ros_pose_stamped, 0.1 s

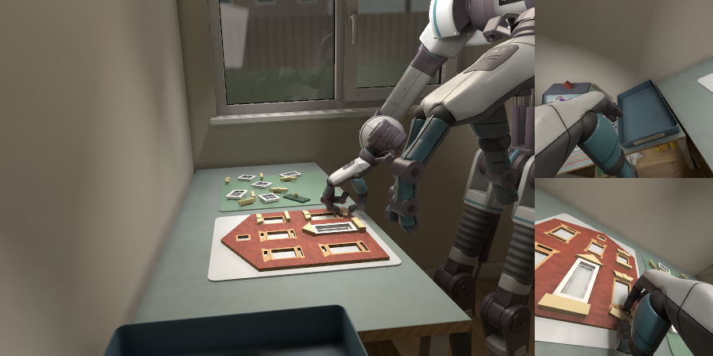R 463 -135 21, 0 0 -100, 87 -50 0, 11, tips 24 36 133, 26 80 135, 8 54 93. L 673 483 282, 0 0 -100, -100 0 0, 119, tips 21 13 152, 30 -130 154, 6 -130 154. Base. Camera 977 780 418, -28 -92 -26, -95 30 -5
right_pose: {position: {x: 0.4627, y: -0.1351, z: 0.0207}, orientation: {x: 0.865, y: 0.502, z: 0.000, w: 0.002}}
right_gripper: {position: 0.0112}
right_thumb: {thumb_x: 0.0243, thumb_y: 0.0357, thumb_z: 0.1333}
right_index: {index_x: 0.0261, index_y: 0.0802, index_z: 0.1348}
right_middle: {middle_x: 0.0084, middle_y: 0.0544, middle_z: 0.0931}
left_pose: {position: {x: 0.6726, y: 0.4833, z: 0.2820}, orientation: {x: -0.707, y: 0.707, z: 0.000, w: 0.000}}
left_gripper: {position: 0.1190}
left_thumb: {thumb_x: 0.0214, thumb_y: 0.0135, thumb_z: 0.1519}
left_index: {index_x: 0.0300, index_y: -0.1296, index_z: 0.1536}
left_middle: {middle_x: 0.0058, middle_y: -0.1301, middle_z: 0.1545}
base: {forward: 0.0000, left: 0.0000, turn_left: 0.000}

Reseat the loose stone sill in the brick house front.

right_pose: {position: {x: 0.4627, y: -0.1351, z: 0.0147}, orientation: {x: 0.865, y: 0.502, z: 0.001, w: 0.003}}
right_gripper: {position: 0.0109}
right_thumb: {thumb_x: 0.0242, thumb_y: 0.0361, thumb_z: 0.1329}
right_index: {index_x: 0.0261, index_y: 0.0803, index_z: 0.1349}
right_middle: {middle_x: 0.0084, middle_y: 0.0538, middle_z: 0.0927}
left_pose: {position: {x: 0.6726, y: 0.4833, z: 0.2819}, orientation: {x: -0.707, y: 0.707, z: 0.000, w: 0.000}}
base: {forward: 0.0001, left: -0.0001, turn_left: 0.000}
